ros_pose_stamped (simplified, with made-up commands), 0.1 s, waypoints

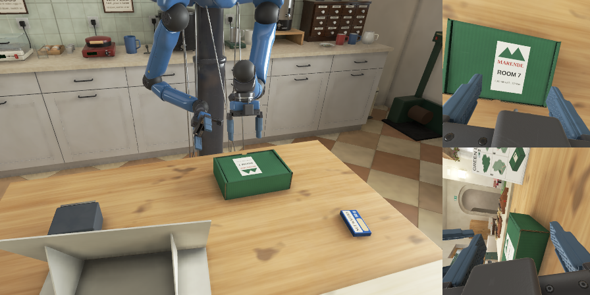R 396 -202 112, 95 -24 -17, -25 -33 -91, 94. L 563 -97 193, 31 -7 -95, -9 -99 4, 94. Base. Camera 1356 -493 683, -80 31 -52, 35 94 2
right_pose: {position: {x: 0.3957, y: -0.2016, z: 0.1117}, orientation: {x: -0.579, y: 0.500, z: -0.576, w: 0.287}}
right_gripper: {position: 0.0935}
left_pose: {position: {x: 0.5634, y: -0.0969, z: 0.1930}, orientation: {x: 0.986, y: -0.043, z: 0.158, w: 0.027}}
left_gripper: {position: 0.0940}
base: {forward: 0.0000, left: 0.0000, turn_left: 0.000}

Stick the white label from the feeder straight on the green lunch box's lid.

finished: true
